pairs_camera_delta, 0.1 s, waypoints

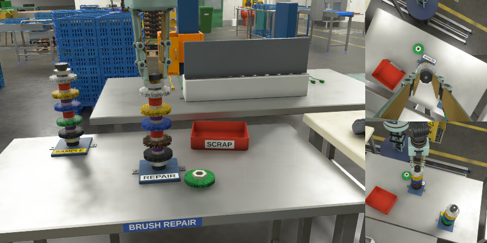R -79 -141 932, 2 94 35, -91 17 -38, 40. Camera 505, -2 -94 -35

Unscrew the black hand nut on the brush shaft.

position x=+0 y=+1 z=+0 rotation rx=+0.0 ry=+0.7 rz=+0.2 grip=+14
